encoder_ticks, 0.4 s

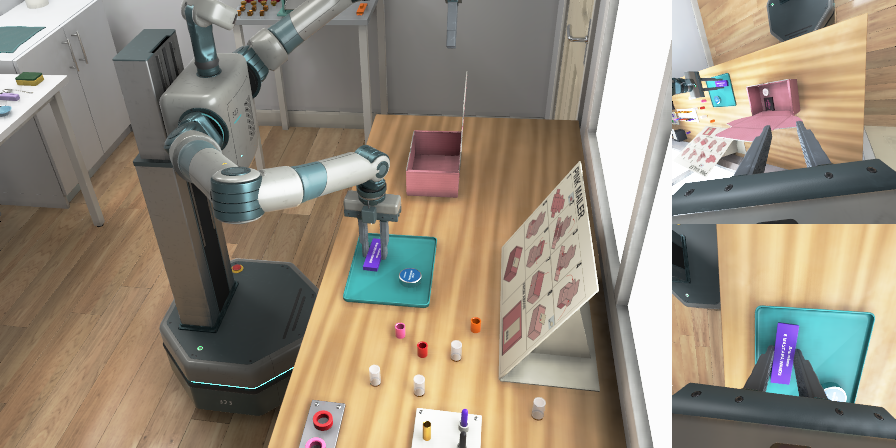R joints 117 55 -120 113 -79 77 -32, 547 -332 17, 0 0 -100, 100 -8 0, 36. L joints 122 37 -102 59 134 -96 30, 690 252 316, 1 -47 -88, -1 88 -47, 46. Torso joints 546. Base. Camera 787 -1622 1104, -20 77 -60, 98 19 -8
3375,2674,681,3334,1145,2925,1680,36,3433,2464,891,2723,3567,952,2385,46,546,0,0,2048

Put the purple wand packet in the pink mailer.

3401,2673,695,3328,1174,2956,1672,30,3433,2464,891,2724,3567,952,2385,46,546,0,0,2048
